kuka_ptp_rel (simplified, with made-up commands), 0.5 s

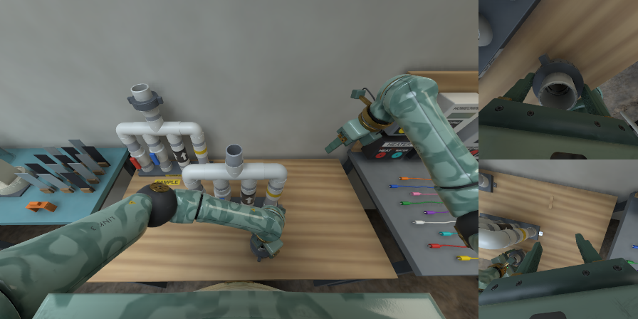R joints 43 45 -24 104 104 -127 50, 498 -316 1070, 26 14 -96, 43 -90 -2, 66. L joints 56 -6 -110 76 78 -81 64, 282 -86 784, 0 -2 -100, -81 -58 1, 89. Torso joints 424. Base. Head 0 50. Camera 116 0 1457, 64 0 -77, 0 -100 0

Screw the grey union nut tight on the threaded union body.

L: PTP_REL {A1 2.28, A2 -0.92, A3 -3.36, A4 -0.39, A5 1.92, A6 3.47, A7 -60.07}
L: GRIP(75.3)
